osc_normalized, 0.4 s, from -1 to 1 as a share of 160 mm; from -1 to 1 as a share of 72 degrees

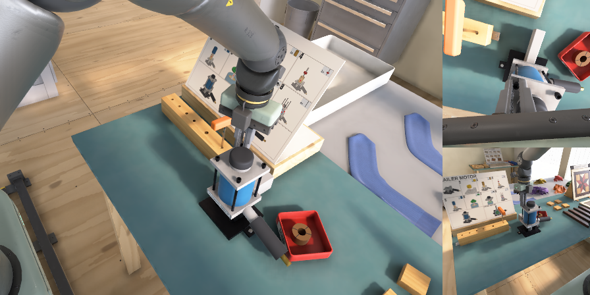R 568 -22 1007, 0 1 -100, 34 -94 -1, 8. Camera 200 -341 1474, 49 51 -71, 78 -62 9

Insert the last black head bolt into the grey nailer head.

[0.000, 0.001, 0.000, 0.000, 0.000, 0.000, 0.59]
